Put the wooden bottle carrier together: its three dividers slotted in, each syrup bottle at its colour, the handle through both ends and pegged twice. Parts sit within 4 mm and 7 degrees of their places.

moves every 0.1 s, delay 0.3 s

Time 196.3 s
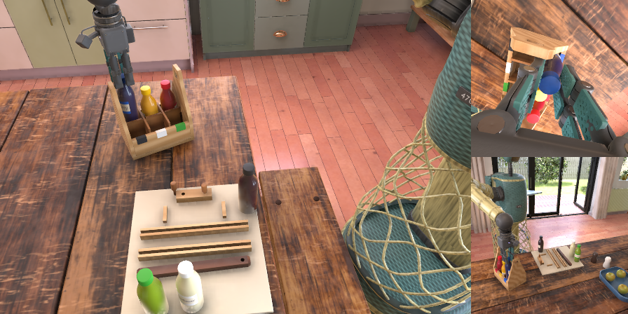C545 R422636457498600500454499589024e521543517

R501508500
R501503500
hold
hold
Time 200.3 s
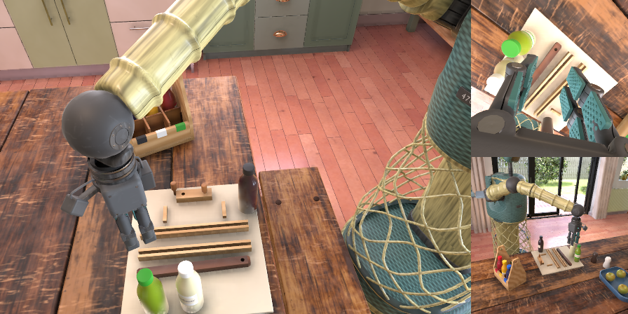C545 R453634337500600501454499589043e524551431

R503502489
R501501496
hold
hold
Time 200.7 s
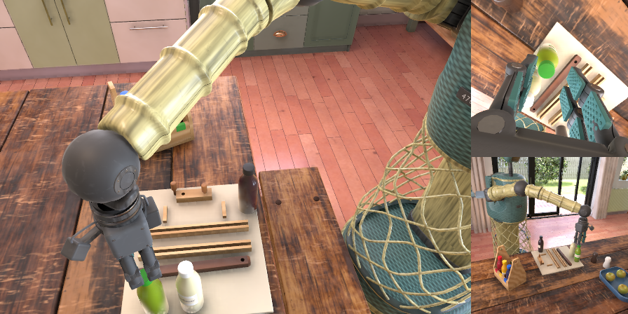C545 R456636327500600501454499589043e528556420

hold
R500504501
R501510500
R501517500e496509501
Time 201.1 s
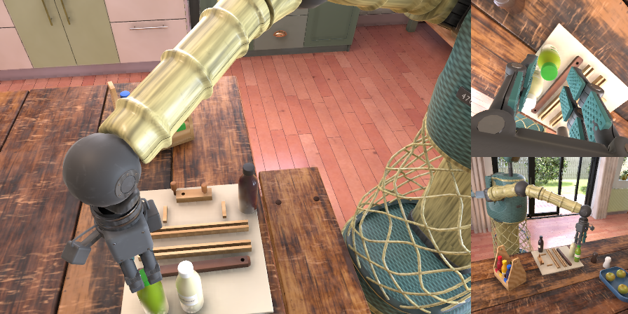C545 R456636326499600500454499589043e528556420

R501521500e494513501
R500520500e496512500
R501514500e498506499
R501505499
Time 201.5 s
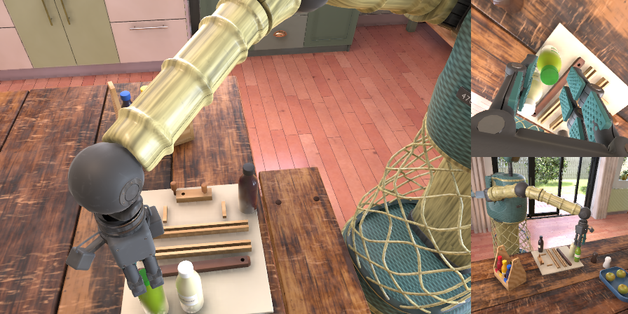C545 R456643326499600501454499589043e526560421

R501501500
R500500500
R500500500500500500478
hold
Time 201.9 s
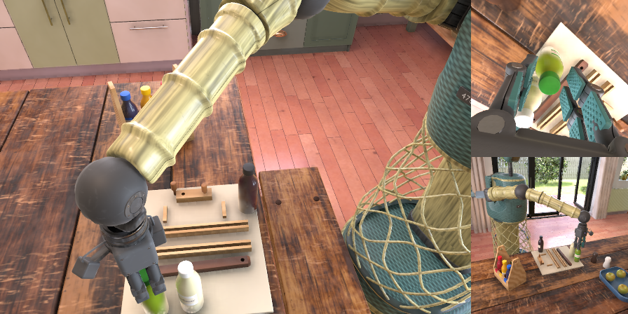C545 R457646326499600500454499589043e526561420

hold
hold
R500498500
R500493500500500500496
